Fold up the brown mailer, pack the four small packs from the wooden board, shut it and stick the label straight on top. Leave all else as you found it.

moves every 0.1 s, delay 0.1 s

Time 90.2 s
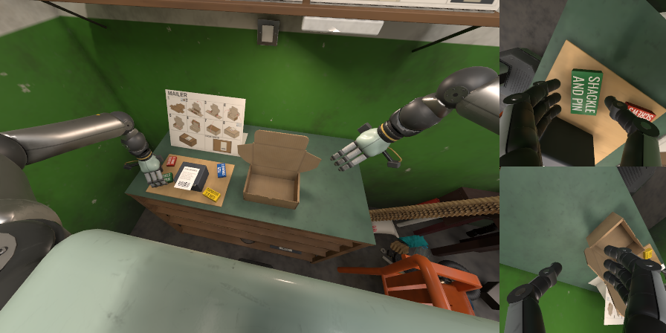C555 R581616343471595516420486441065t500458645i523541647m500541647r477541647e631544264 L388670355501600495470505595066t500543645i523459647m500459647r477459647e369560296 E511554

Lt500488500i500511500m500511500r500511500
Lt500495500i500503500m500503500r500503500
Lt500499500i500499500m500499500r500499500
Lt500494498i500501499m500501499r500500499
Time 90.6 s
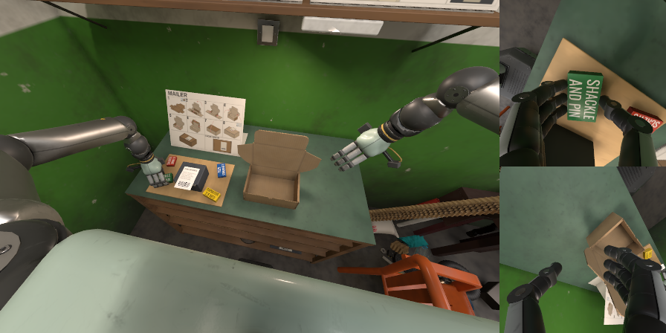C555 R581616343471594516420486441065t500458645i523541647m500541647r477541647e631544264 L388672355501600496470504595048t500534645i523468647m500468647r477468647e369562297 E511554

Lt500489497i500504499m500504499r500504499
Lm500505499
L500497499t500488498i500508499m500509499r500508499
L500489499
L500478499i500508499e497489498
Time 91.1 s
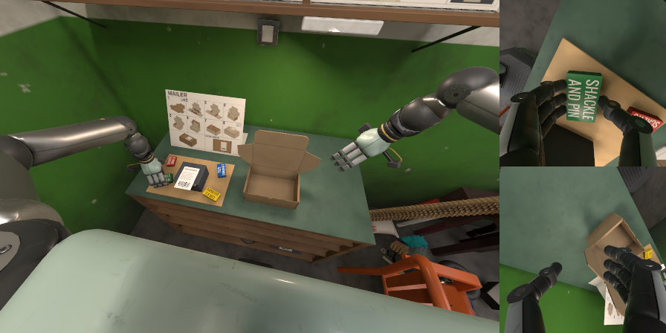C555 R581616343471594516420486441065t500458645i523541647m500541647r477541647e631544264 L388672355501600496470504595046t500532644i523468646m500468646r477468646e369561297 E511554

L500464499t500487497
L501452499
L501452499
L500460498
